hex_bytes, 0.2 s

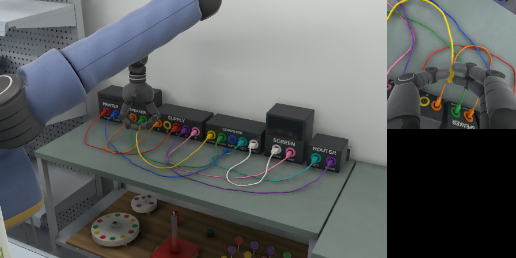R -210 747 1606, -2 100 -9, -99 -1 13, 3, tips 0 -15 159, 15 9 160, -15 12 160. Base. Camera 824, -1 42 91, 100 2 0

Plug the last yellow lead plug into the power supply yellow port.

6DC6F685F7C782F9C0FFF800800800800800800800800800800800800
